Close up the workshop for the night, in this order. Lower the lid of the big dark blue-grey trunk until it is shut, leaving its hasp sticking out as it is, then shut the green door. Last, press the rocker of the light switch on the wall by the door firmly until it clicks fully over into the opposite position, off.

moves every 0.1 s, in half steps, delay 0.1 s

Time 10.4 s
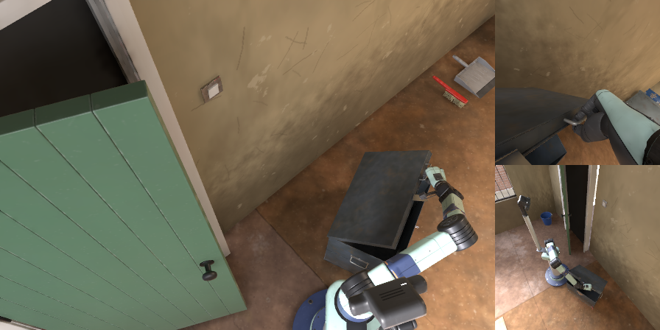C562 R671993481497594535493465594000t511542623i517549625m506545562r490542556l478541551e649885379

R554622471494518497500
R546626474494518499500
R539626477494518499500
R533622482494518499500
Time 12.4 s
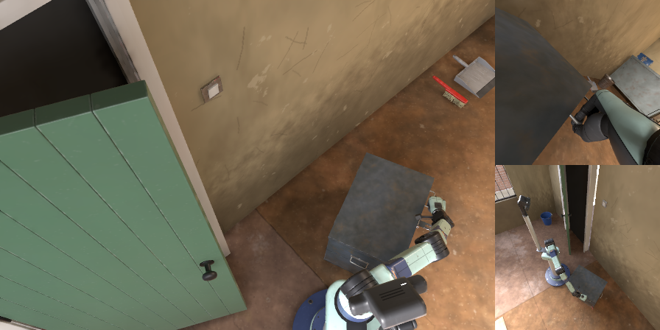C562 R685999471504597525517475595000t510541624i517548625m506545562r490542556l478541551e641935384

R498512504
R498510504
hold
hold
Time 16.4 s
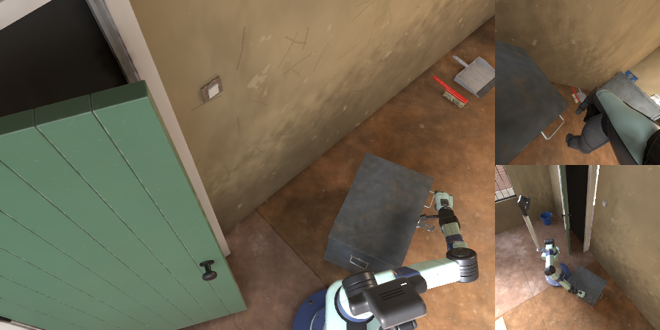C562 R683999466513592537506462592026t515518625i515575625m506543575r490541566l478539560e659908355

R431370501512480487500e514440425
R421376504511478489500
R409386504509478491500
R399392505507478493500
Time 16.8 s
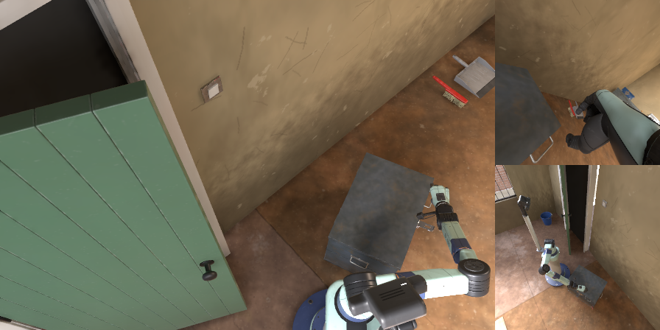C562 R669988466515588545491456589026t515518625i515575625m506543575r490541566l478539560e661898344

R388404506505478495500
R382410509504478497500
R376420510502478498500
R372428510500480500500
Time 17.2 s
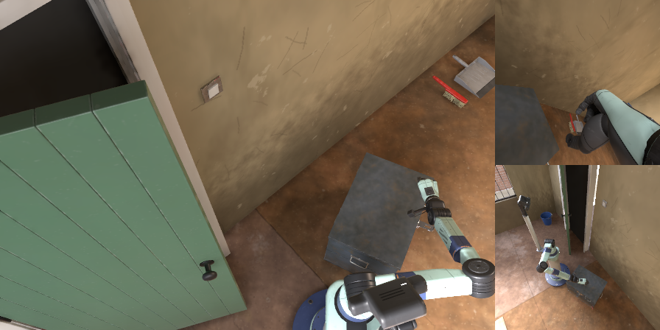C562 R650973468512587548479455587026t515518625i515575625m506543575r490541566l478539560e659885343

R368434509498482502500
R366440509498482504500
R366444507496484503500
R364446507496486503500
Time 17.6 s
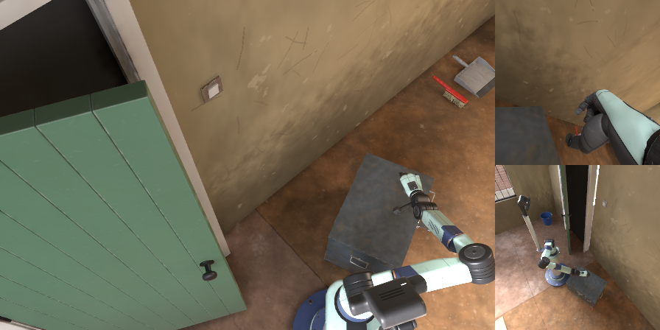C562 R630964469506588548472456585026t515518625i515575625m506543575r490541566l478539560e654868352

R362448506494490503500
R362448504493492505500
R363446502493494505500
R365444499
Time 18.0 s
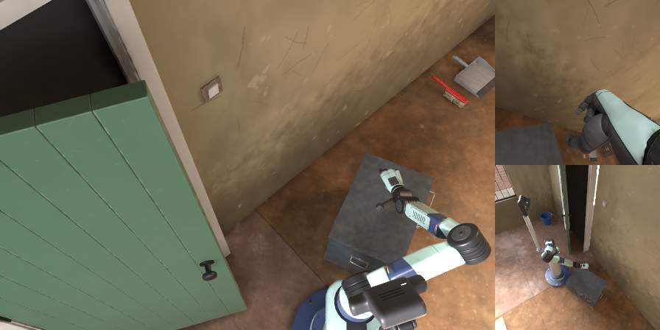C562 R607956470502589545468458585026t515518625i515575625m506543575r490541566l478539560e641851364

R365440497496500503500
R368438493496504503500e383404545
R368436489498506504500e377408534
R369436485498508504500e372412522
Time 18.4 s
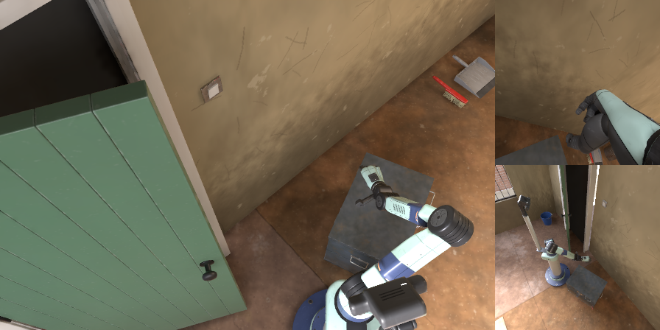C562 R582944468500590543470459586026t515518625i515575625m506543575r490541566l478539560e623834372

R370434479499510504500e368418509
R370432473501512506500
R372434463501512508500
R374436458503512510500
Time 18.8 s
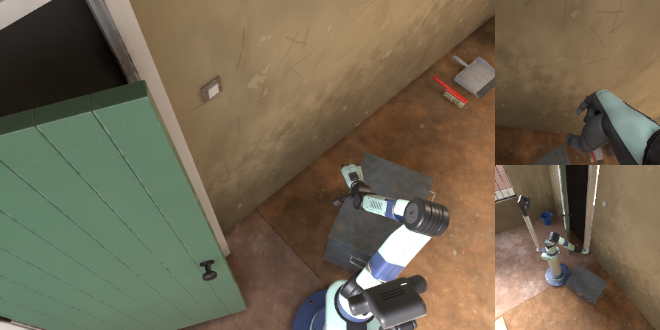C562 R563935465500590543477458588026t515518625i515575625m506543575r490541566l478539560e601821372

R378438448503512510500
R380442442502512512500
R381444434502512514500
R384450427500510516500
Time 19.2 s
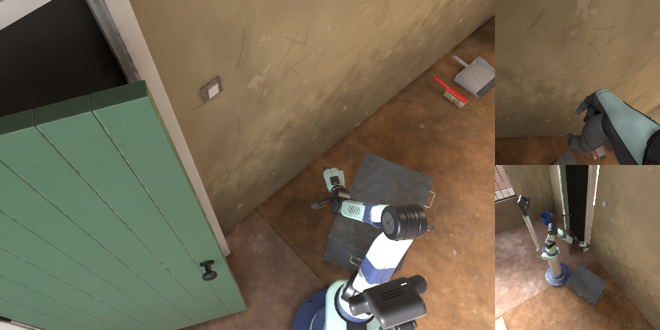C562 R543924456497589545486455588026t515518625i515575625m506543575r490541566l478539560e583813364

R385454421500510516500
R390456415500508518500
R392460412498506518500
R395462408498504518500
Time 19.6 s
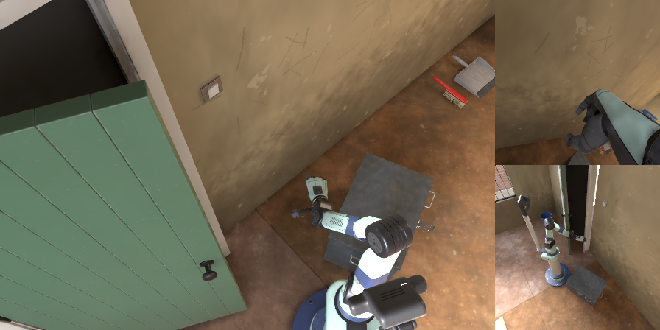C562 R522916440489589545496454589026t515518625i515575625m506543575r490541566l478539560e571808351

R395464406498504518500
R397464404498502518500
R400462402498500518500
R402458401500498516500
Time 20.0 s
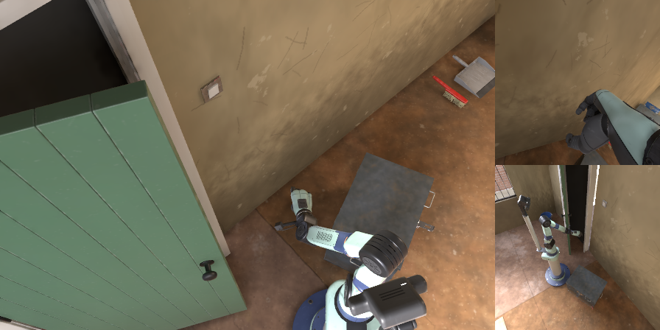C562 R506911426482588545501455589026t515518625i515575625m506543575r490541566l478539560e567807338

R402454399500498516500
R404452399502496514500e497504431
R408448399502496514500e501506430
R412446400502494512500
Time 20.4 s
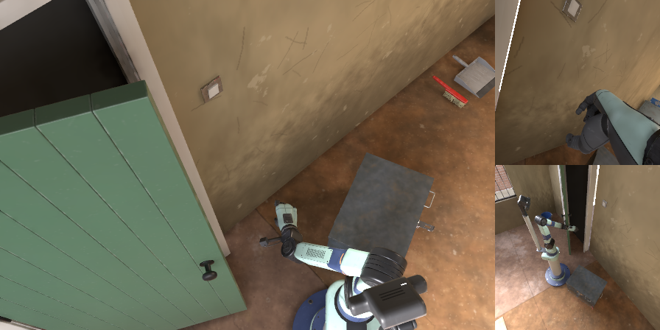C562 R490903409474585545504454589026t515518625i515575625m506543575r490541566l478539560e566807327

R416440398505492511500
R419436397505492509500
R425432396505492509500
R430430398505490509500
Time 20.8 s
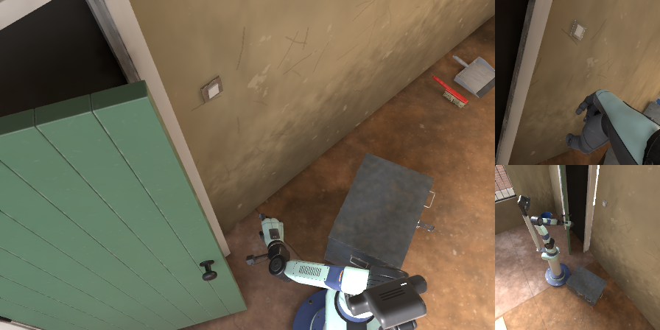C562 R476892392467582547503452587026t515518625i515575625m506543575r490541566l478539560e568808317

R441436408505490507500
R453446423505492507500
R472464450
R487482474
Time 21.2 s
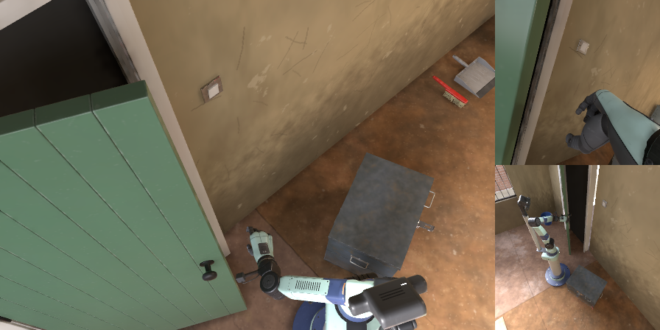C562 R468882378462579547501449586026t515518625i515575625m506543575r490541566l478539560e571810312

hold
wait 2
R492488485502496500500t500505500i500496501
R482474467
R473456446504492502500t500505500i500496500
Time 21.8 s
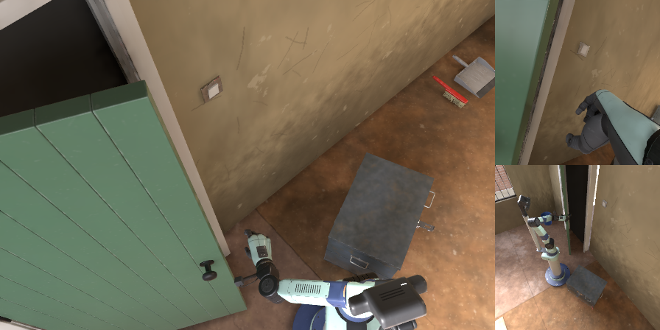C562 R466880376461579547500449586022t515521625i515573626m506543575r490541566l478539560e572810311

R470448436503492504500t500505500i500493500e517498510
R471442430505490505500t500505500e519498510
R469438427505488505500t500505500i500494500
R469434427508488503500t500505500i500493500
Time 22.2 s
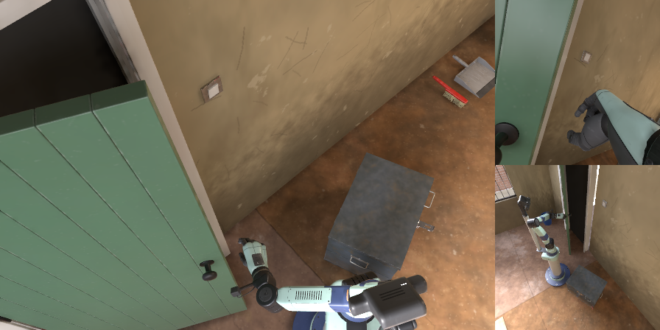C562 R462872366457577547497447585014t515526625i515567626m506543575r490541566l478539560e575810312

R471432430508486503500t500505500i500494500
R472430432508486503500t500505500i501494500
R474428434508484503500t500505500i501493500
R472426438508482503500t500505500i501494500
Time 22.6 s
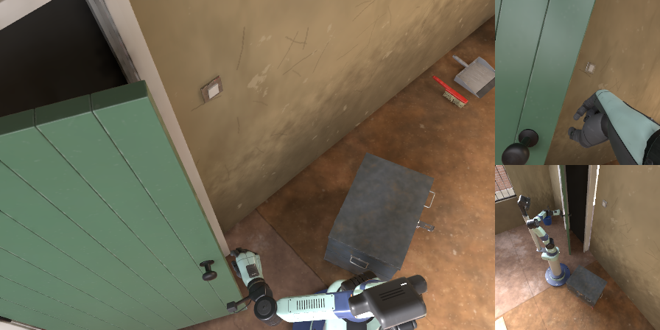C562 R456859353451574547491443581003t515532625i516559626m506543575r490541566l478539560e578811310

R471424442510480501500t500505500i501493500
R466420447512478502500t500505499i501494499
R464418453514476500500t500505500
R458416464516474500500t500505500
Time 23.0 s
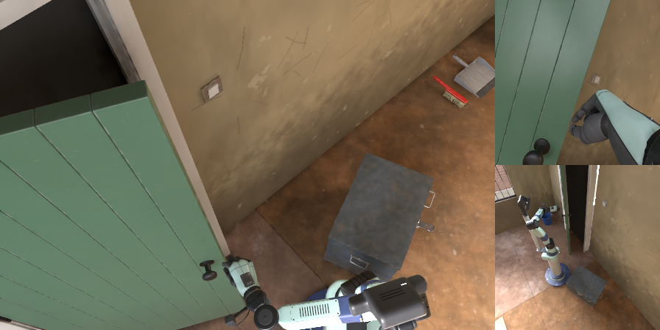C562 R451846344446571545482438576000t515538624i517551625m506543575r490541566l478539560e580811311

R453418474518470498500e501498510
R447420485523468497500t500505499i500496499
R440424494527464495500t500508497i501491497m500500497r500500497l501500497
R437432506529464494500t501505498i501494498
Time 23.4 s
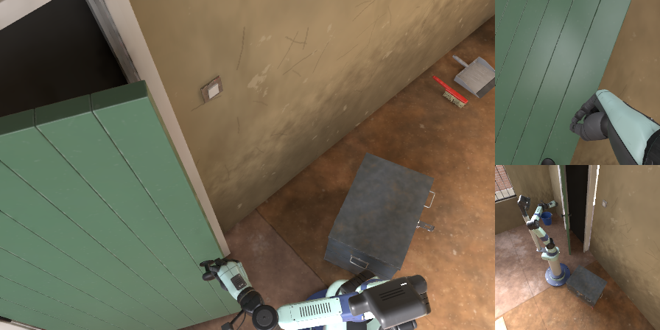C562 R443834340440567543470431566000t515540625i517552626m506543575r490541566l478539560e579810314

R435442516529462492500t501505498m500500497r500500497
R436452524532464490500m500500497r500500497l500500498
R439464533530466490500t500504498m500500497l500501498
R446474545525472491500r500501498
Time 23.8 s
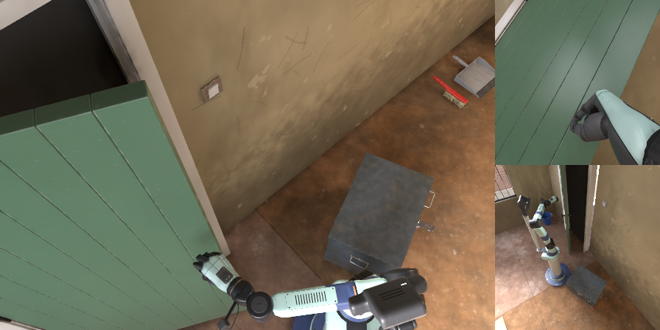C562 R431823343434563541452423542000t515540624i517551625m506543570r490541562l479540556e575808320

R457484565519480494500
R467492580m500500499
R474496593
R475498598i500496499
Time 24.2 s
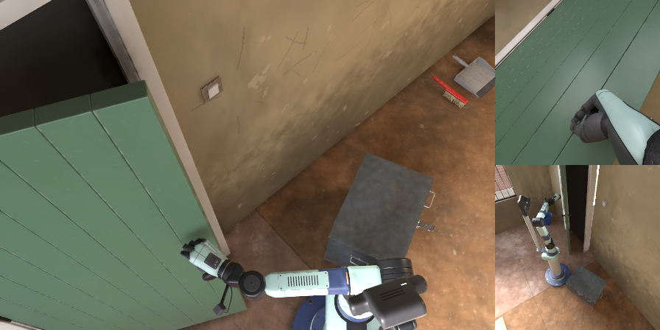C562 R425821355433562541447421531000t515540624i517551625m506543568r490541561l479540555e571807326

R473500599500504502500
R470502609498506500500i501496499
R467500601498506500500
R467500599500506500500t501504499
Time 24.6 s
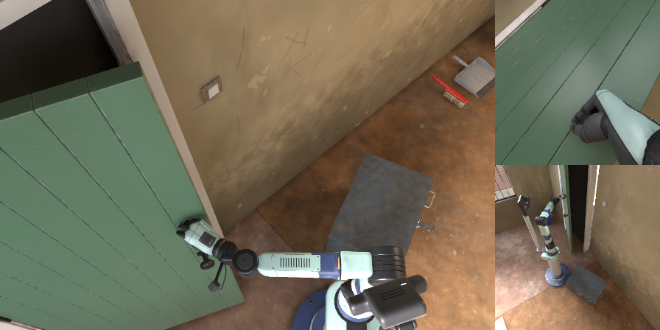C562 R420821371434562542448421533000t515540624i517551626m506543568r490541561l479540555e566807337

R465500596
R462500594500504502500
R460500590500504502500
R460500588500506500500
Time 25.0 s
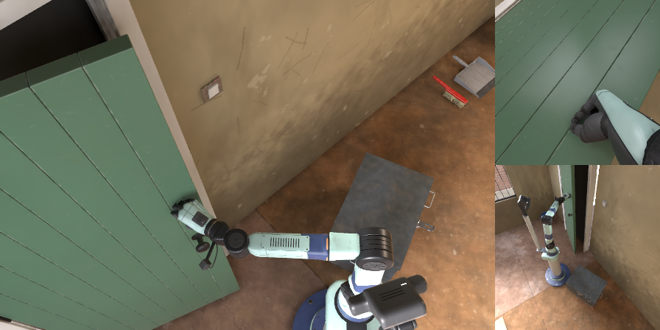C562 R415821385434562544449421534000t515539624i518550625m506543568r490541561l479540555e559808349

R461500584500506500500t500504498i500498499
R460500576
R461500572500504502500
R461500568500504500500
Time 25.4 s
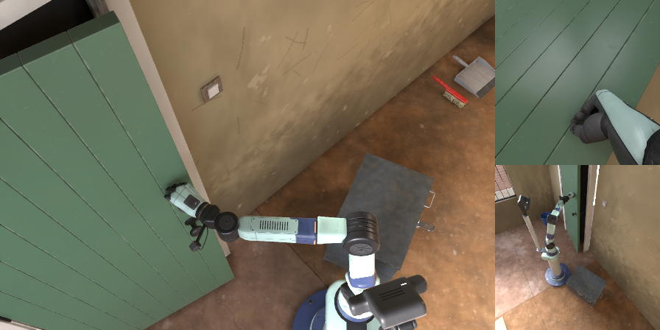C562 R407821400436562546450421536000t515538624i518548625m506543568r490541561l479540555e551811361

R462500564500504500500e457526555
R464500558500504500500i500501500e459526551
R465500554502504502500
R467500550502504502500
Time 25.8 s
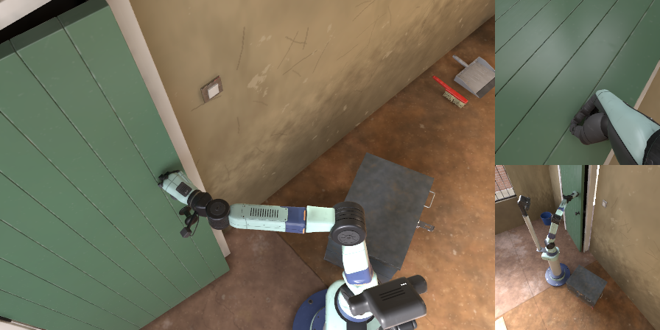C562 R401821410437562547450422537000t515537624i518548625m506543568r490541561l479540555e544816369

R468500546
R470500543500502500500
R471500539500502500500t500505498
R475500535
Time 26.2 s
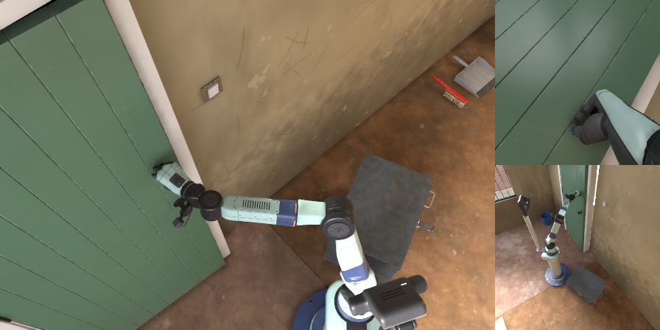C562 R396821418438562548451421538000t515537624i518548625m506543568r490541561l479540555e538820374

R476500531500502500500
R480498528500502500500t500504499i500502500
R481500524
R485500520
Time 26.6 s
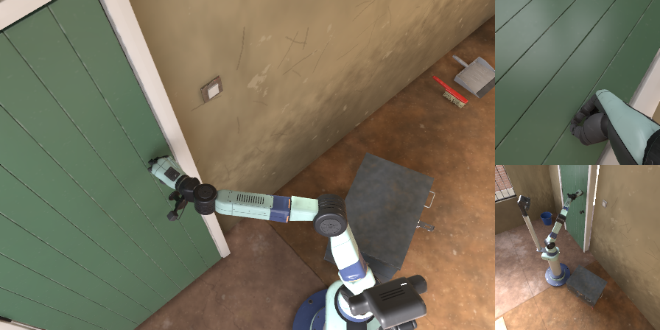C562 R393821422438562549451421538000t514537624i518548625m506543568r490541561l479540555e534823377

R486500516
Ri500502500
R495500505
hold
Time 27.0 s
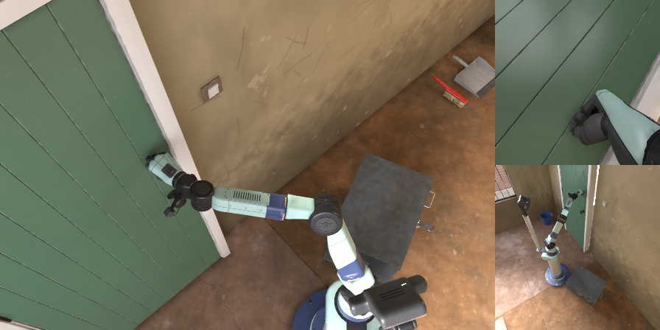C562 R391821424438562549451421538000t514536624i518546624m506543568r490541561l479540555e532824378

Ri500505501
Rt500505498i500505501
R498502504500502500500
Ri500506501
Rt500505498i500506501
Rt500505498i500506501
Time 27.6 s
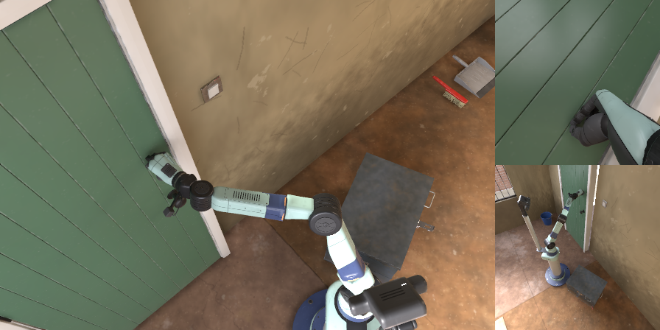C562 R391820425439562549452421539000t514535624i519545624m506543568r490541561l479540555e532824378

R506504499i500507501
R523504493502502500500i500507501
R548502484502504502500t500504499i500506501
R572498473502506502500i500504500
R594496474502508502500t500503499i500503500
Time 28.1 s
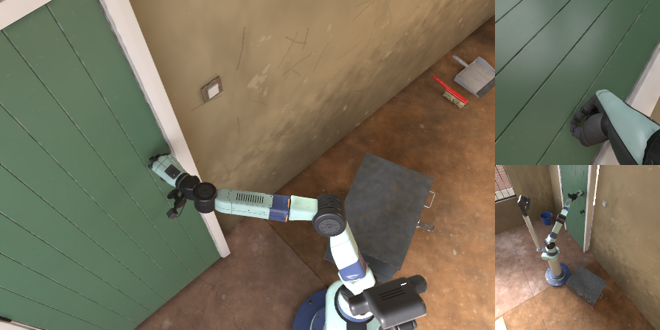C562 R399821422439560551454420539000t514537623i519548625m506543568r490541561l479540555e538820374

R611498486502510500500i500503500
R622498508502512502500i500503500
R625498528504514502500i500503500
R621498546504516502500i500503500
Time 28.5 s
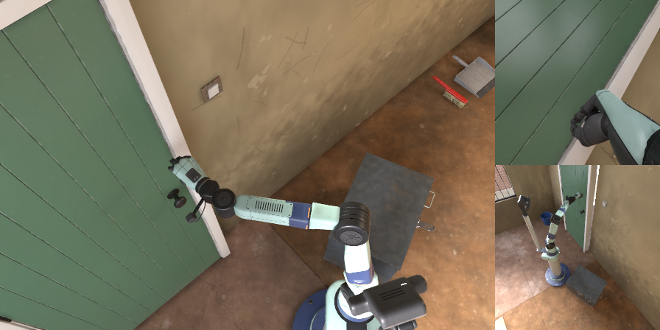C562 R416820422441559556457419540000t514537623i519548625m506543568r490541561l479540555e553811362

R617498560504516501500i500503500
R612496569504516502500i500503500
R611496575504516502500i500503500
R609496579504516502500t501503499i500503500
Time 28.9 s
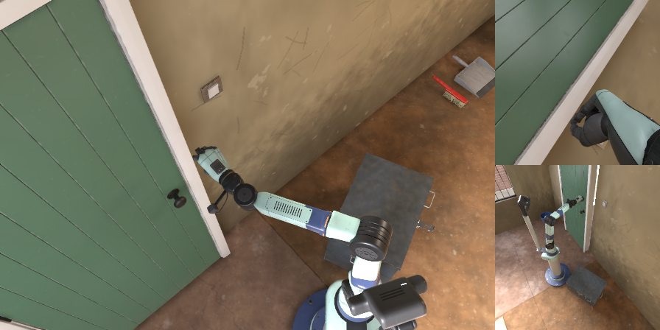C562 R438819435446556563463417542000t514537623i519548625m506543568r490541561l479540555e562808350

R607498580504516502500i500502500
R602498584504516502500
R595496589504516502500
R586496598504516502500t500504500
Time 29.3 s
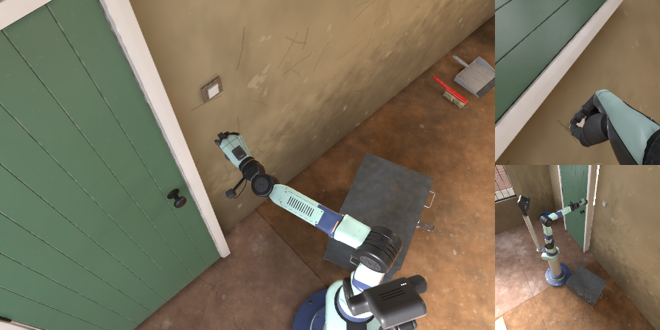C562 R455819449451554569468416543000t514537623i519548625m506543568r490541561l479540555e565807344

R573496606504516502500
R549498617504516502500t500504499e503510573
R518498623504514502500
R484498625503512504500
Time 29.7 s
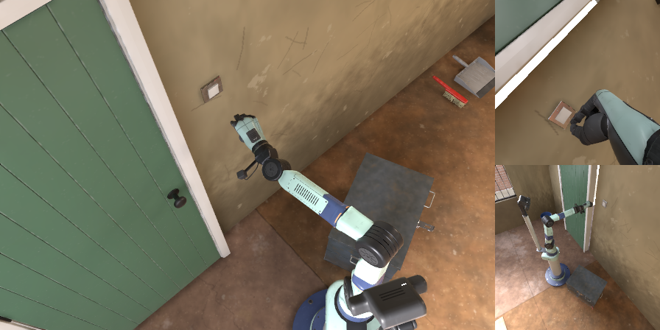C562 R463818469457552574473414544000t514537623i519548625m506543568r490541561l479540555e566808353

R455498617504510502500
R438500605502508502500
R436502591502506500500
R444502575502506502500
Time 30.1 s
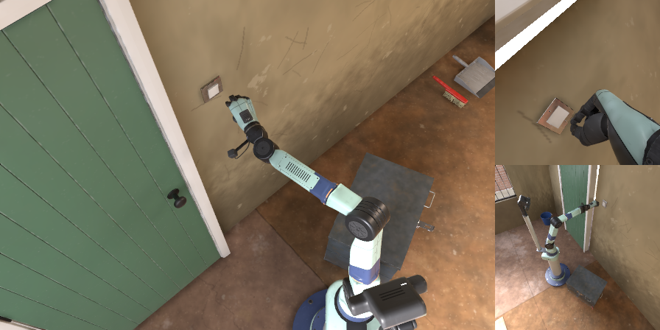C562 R455818485459551576476414545000t514537623i519548625m506543568r490541561l479540555e558815373

R456500557
R471498539
R485498520
R493500507
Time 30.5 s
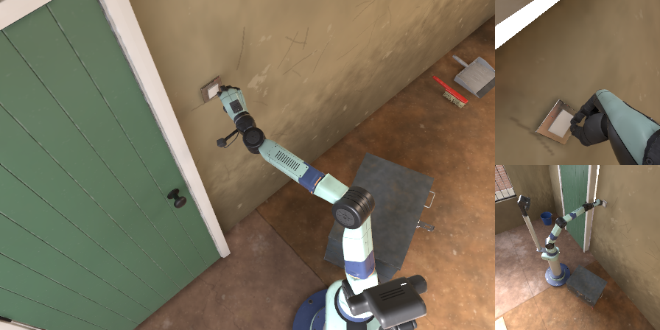C562 R449818493460550577477414545000t514537623i519548625m506543568r490541561l479540555e552820381

hold
hold
R498500502
R496502503
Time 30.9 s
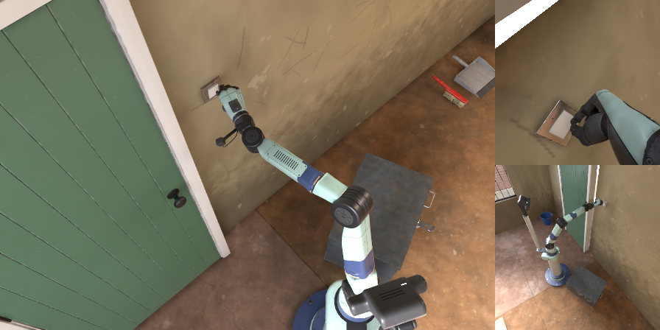C562 R449818493460550577477413544000t514537623i519548625m506543568r490541561l479540555e552820382

R491504505
R491504505
R489504507
R491502507
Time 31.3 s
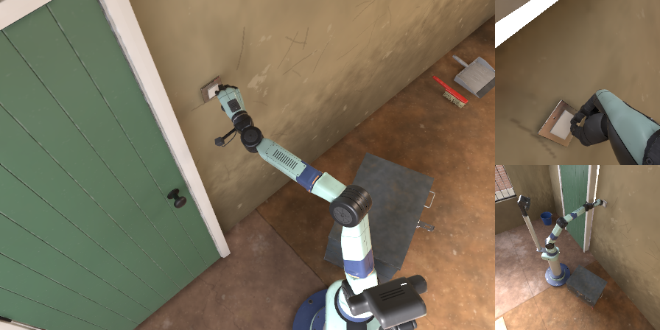C562 R447818494460550577477413544000t514537623i519548625m506543568r490541561l479540555e551821383

R491502509
R491500509
R491500511
R491500511
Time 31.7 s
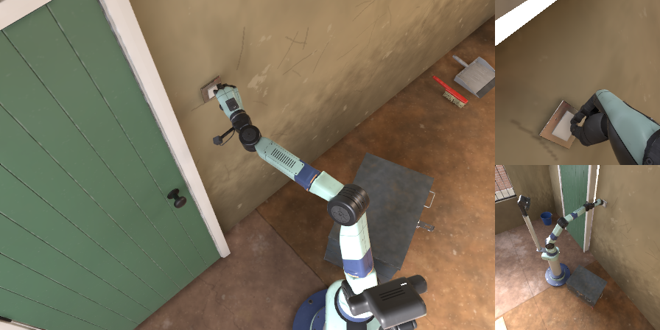C562 R446819495460550577477413544000t514537623i519548625m506543568r490541561l479540555e549822384

R492502513
R490500513e494512517
R490500513i500503500
R500502498i500504500
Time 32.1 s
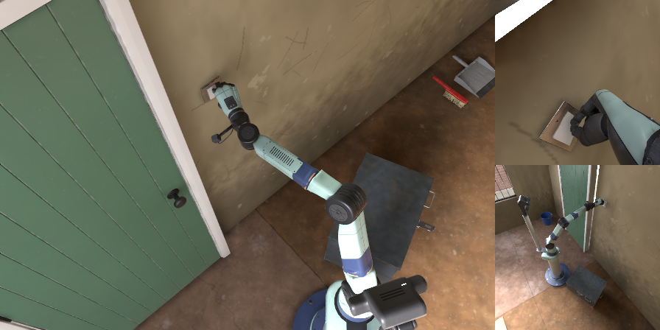C562 R445818497460550577477413544000t513536624i519545624m506543568r490541561l479540555e548824387

Rt501504499i500506501
R502504496i500506501
Ri500504500
Ri500504500
Ri500503500
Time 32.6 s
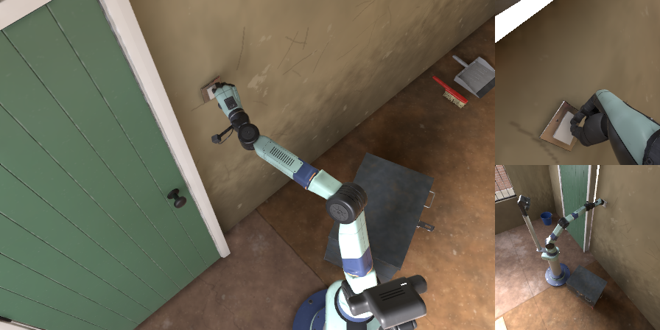C562 R445819496460550577477413544000t514537623i519548625m506543568r490541561l479540555e549823386

R502500496t501502499i500504500
R514500482t500487503i499518504m500500502r500499501l500500501
R529500465t500465503i497545503m500500504r500500502l500499503
R545500445498500498500t501453500i497553499m500500506r500501503
R555506432493498495500t501460496i498544494r500501503l501499503
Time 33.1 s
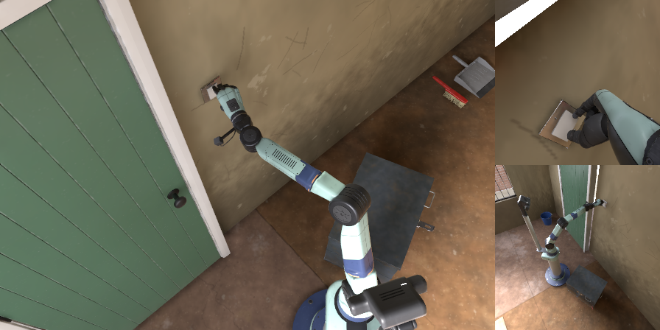C562 R448819492460550577477413544043t514507627i517586629m506543572r490541563l478539557e553820382

R562510423487496492500t501478495i499521494r500500502l500500502
R567516422481492490500
R566520424475492487500t500499500i500501500r500499501l500500501
R566520426474490485500
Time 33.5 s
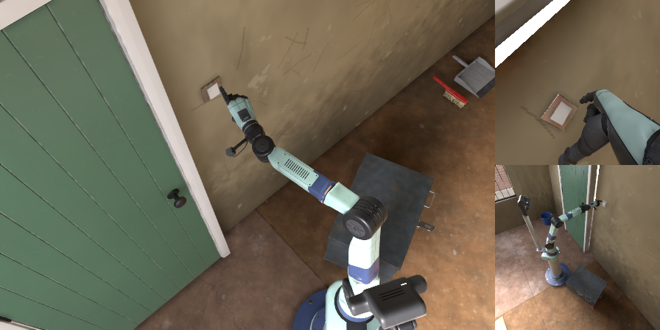C562 R459821479460558571471419551075t515486622i516607623m506543574r490541565l478539559e561812366

R562520429474490485500r500499501e543476417
R557518433476490485500e549484434
R546518441479492487500t500501500
R534514452483494490500i499499500
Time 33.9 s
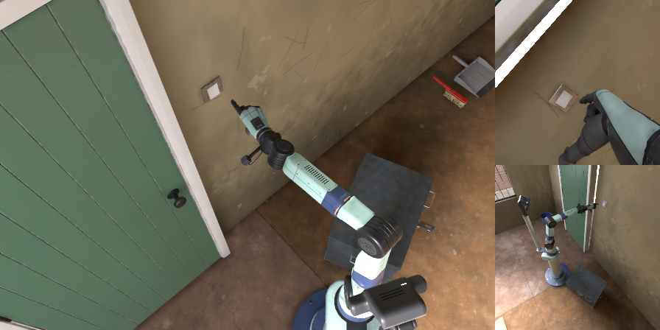C562 R469825468462571560462429560073t515487622i516607623m506543574r490540566l478539560e568808353

R518510470
hold
hold
hold
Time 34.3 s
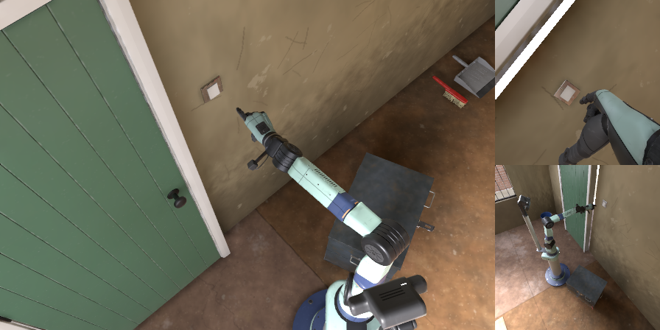C562 R472826464463574556459433562072t515487622i515606623m506543574r490540566l478539560e570808350

hold
hold
hold
hold
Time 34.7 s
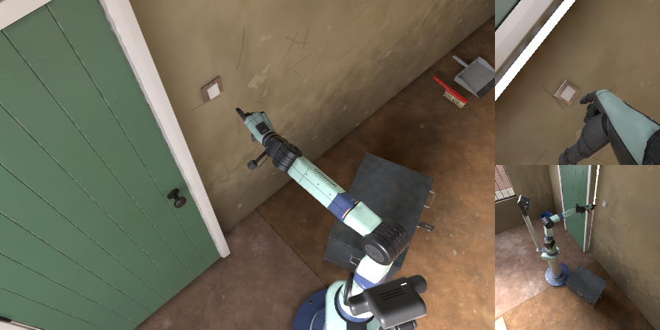C562 R472826464463574556459433562072t515487622i515606623m506543574r490540566l478539560e570808350

hold
hold
hold
hold
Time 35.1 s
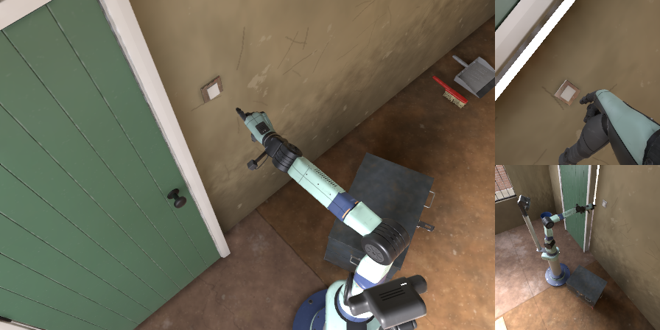C562 R472826464463574556459433562072t515487622i515606623m506543574r490540566l478539560e570808350

done
